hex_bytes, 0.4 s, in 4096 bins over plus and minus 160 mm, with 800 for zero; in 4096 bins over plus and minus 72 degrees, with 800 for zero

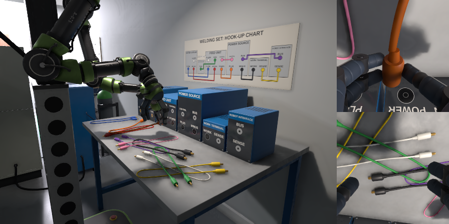R -57 220 822, 4 100 5, -79 0 62, 84, tips 0 -51 146, 12 50 147, -12 50 147. L -52 348 1226, 26 96 14, -47 0 88, 18, tips 0 18 144, 12 -18 146, -12 -18 146. Base. Camera 1230, 0 22 97, 100 0 0

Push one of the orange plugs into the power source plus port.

7FF7F680380080080054B8008008008008008008008008006484FA96D7CC7F877DF95800800800800800800800800800800800800
